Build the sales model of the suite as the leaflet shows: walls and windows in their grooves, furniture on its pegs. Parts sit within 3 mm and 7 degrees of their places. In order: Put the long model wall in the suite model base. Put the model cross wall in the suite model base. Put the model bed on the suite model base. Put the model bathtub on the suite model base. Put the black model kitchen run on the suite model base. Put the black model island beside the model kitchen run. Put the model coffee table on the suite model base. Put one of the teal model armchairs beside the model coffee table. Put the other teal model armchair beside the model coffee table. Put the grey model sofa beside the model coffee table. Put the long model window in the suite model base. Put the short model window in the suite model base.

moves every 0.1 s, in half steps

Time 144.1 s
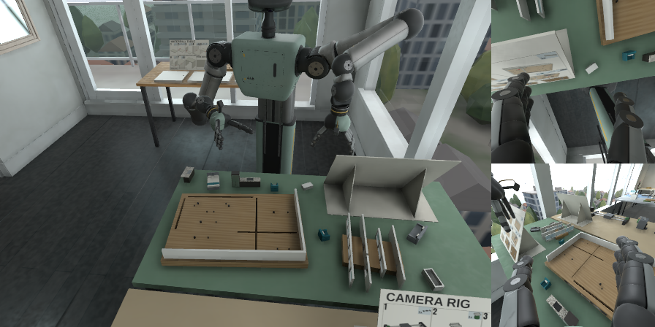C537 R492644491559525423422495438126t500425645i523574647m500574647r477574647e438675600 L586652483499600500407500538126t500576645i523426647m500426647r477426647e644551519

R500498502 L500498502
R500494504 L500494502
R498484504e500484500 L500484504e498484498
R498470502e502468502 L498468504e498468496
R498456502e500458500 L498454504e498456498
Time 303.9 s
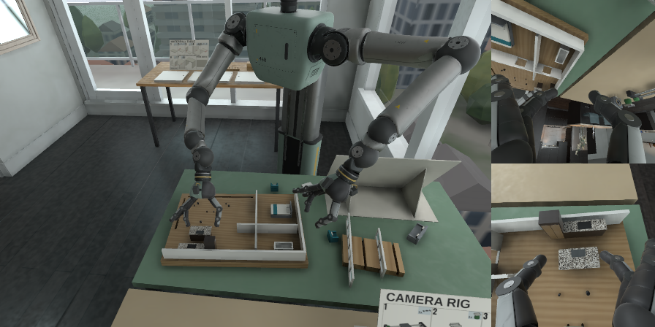C537 R465689423498576435400500502082t500449645i523603629m500549647r477603629e449624545 L551659400445582483531500405049t500534645i523401633m500468646r477400631e645557445

R570468550503492500500t500503500i500499501m500494500r500499501e507528534
R579474555503490500500t500496500i500501500m500499500r500499500e512532535
R583484560504490499500t500499500m500496500e521536535
R583488560504492499500t500503500m500496500e529538533
R586490560503492500500t500505500e528532531
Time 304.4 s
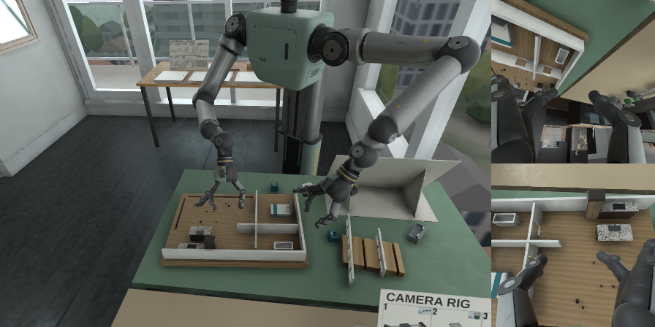C537 R487683438504578438400500494076t500450645i523602629m500544647r477598633e453634556 L551658400445582483531500405049t500534645i523401633m500468646r477400631e645557445

R585492558503490500500t500505500m500498500
R586496562504490499500t500504500e538532530
R585498561504490499500t500502500i500500499m500494500e540532529
R586498560503490500500t500508500i500498502m500484498r500502498
R583500560504490502500t500501500i500501499m500501500r500505496
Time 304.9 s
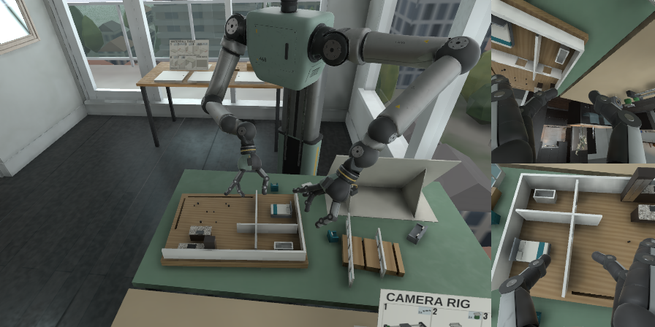C537 R508682452509580440401500486065t500455645i523600632m500538646r477597634e461641564 L551658400445582483531500405049t500534645i523401633m500468646r477400631e645557445

R585502561504490502500i500504497e521514514
R585502561503490500500t500498500i500503497e514510509
R583506560503492500500e512508508
R583508560503492500500e513506502
R586508560503490500500e512502495
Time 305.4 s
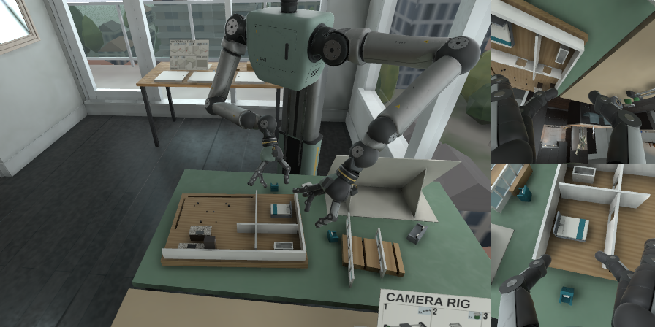C537 R532684468513582444403500478070t500456645i523602629m500543647r477601630e465644567 L551658400445582483531500405049t500534645i523401633m500468646r477400631e645557445

R585510561504490499500e511500488
R585514561504490499500
R583518560504490502500
R582520558503490500500e521502478
R581524557503492500500e523500474
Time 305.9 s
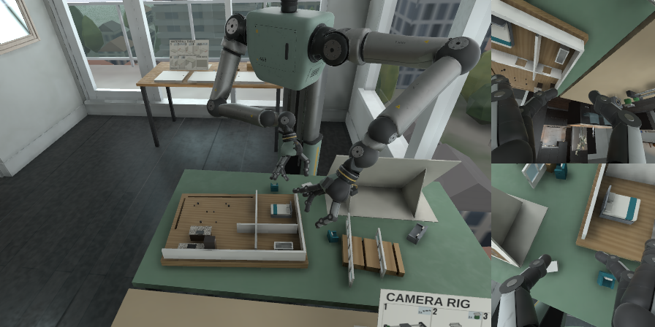C537 R557689486518584449405501468070t500456645i523602629m500543647r477602630e468643562 L551659400445582483531500405049t500534645i523401633m500468646r477400631e645557445

R574532555503492500500
R564538547501492501500
R544542533501494501500
R526542520
R509534510
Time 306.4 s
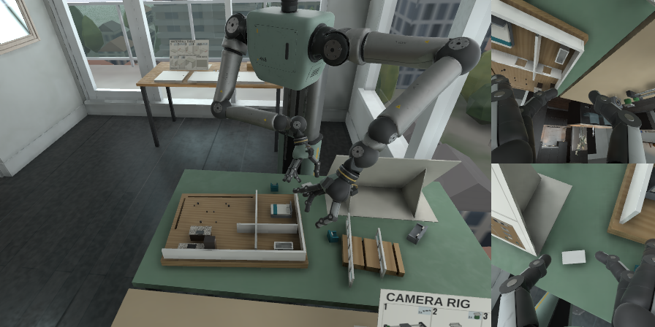C537 R570700495519585451407500464070t500455645i523602629m500543647r477602630e473642554 L551659400445582483531500405049t500534645i523401633m500468646r477400631e645557445

R503524506e507506510
R500516503e506508513
R498512504e503504506
R500506503e501500501
R500504503e503500500
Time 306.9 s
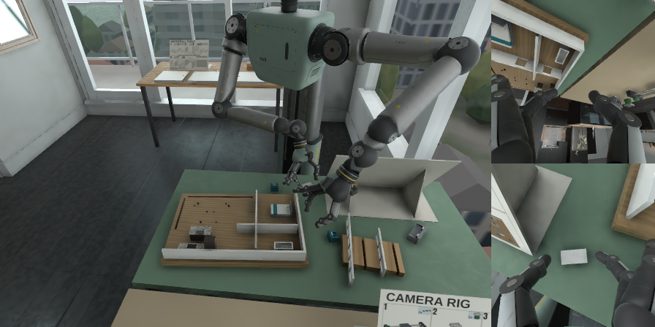C537 R570703495519585451407500463070t500455645i523602629m500543647r477602630e474643555 L551658400445582482531500405049t500534645i523401633m500468646r477400631e645557445

Re503502500
hold
hold
R500498503
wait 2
R501506501500498500500t500503500m500497500
